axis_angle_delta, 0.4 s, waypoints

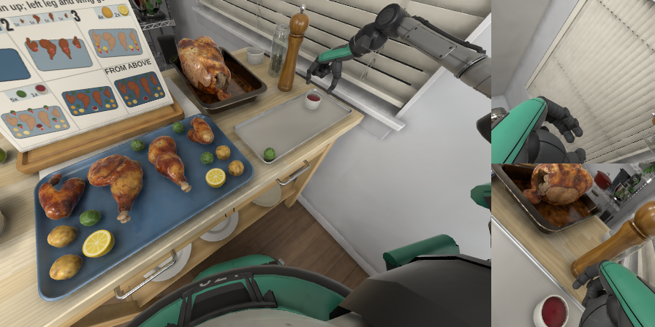R 599 -412 86, 0 0 -100, 83 55 0, 44, tips 15 7 124, 15 87 125, 7 44 74, -10 40 66, -22 39 59. L 522 141 382, 60 -62 -51, -37 34 -86, 14, tips 15 -32 124, 24 -62 125, 6 -61 125, -10 -40 66, -21 -39 60. Base. Head -14 49. Camera 117 -19 412, 55 -16 -82, -25 -97 2

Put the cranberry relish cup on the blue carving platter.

right position: -0.2 0.2 -2.8; rotation: -0.99 -0.14 0.09 0.2; thumb: 0.0 0.0 0.0; index: 0.0 0.0 0.0; middle: 0.0 0.0 0.0; ring: 0.0 0.0 0.0; little: 0.0 0.0 -0.1
left position: 0.0 0.0 0.0; gripper: 1.5; thumb: 0.0 0.1 0.0; index: 0.0 0.0 0.0; middle: 0.0 0.0 0.0; ring: 0.0 0.0 0.0; little: 0.0 0.0 0.0
base: 0.0 0.0 0.0
